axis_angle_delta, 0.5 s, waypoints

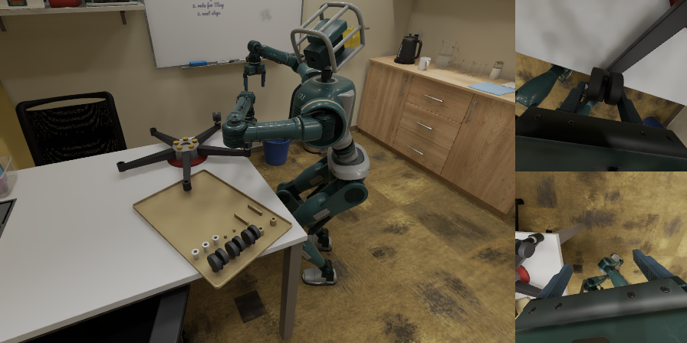R 368 -401 232, 1 0 -100, -70 -72 -1, 110. L 358 12 99, 3 3 -100, 58 -82 -1, 56. Base. Camera 168 1187 733, 10 -82 -56, -99 -11 -1

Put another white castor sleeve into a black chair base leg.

right position: 0.0 0.0 0.0
left position: 0.2 0.8 5.2
base: 0.0 0.0 0.0
